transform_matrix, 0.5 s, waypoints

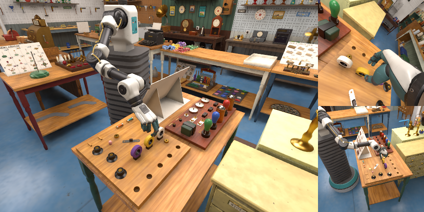R 426 -645 106, 0 0 -100, 94 -35 0, 38, tips 15 21 125, 23 73 126, 7 73 125, -10 40 66, -21 39 60. Base. Camera 648 -1196 597, -26 82 -51, 95 31 1
matrix: 0.351 0.936 0.000 0.426 0.936 -0.351 0.003 -0.645 0.002 -0.001 -1.000 0.106; gripper: 0.038; thumb: 0.015 0.021 0.125; index: 0.023 0.073 0.126; middle: 0.007 0.073 0.125; ring: -0.010 0.040 0.066; little: -0.021 0.039 0.060
base: 0.000 0.000 0.000

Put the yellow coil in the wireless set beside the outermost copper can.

matrix: 0.351 0.937 -0.001 0.427 0.936 -0.351 -0.003 -0.646 -0.004 0.000 -1.000 0.065; thumb: 0.015 0.020 0.125; index: 0.023 0.074 0.126; ring: -0.010 0.041 0.065; little: -0.021 0.039 0.059
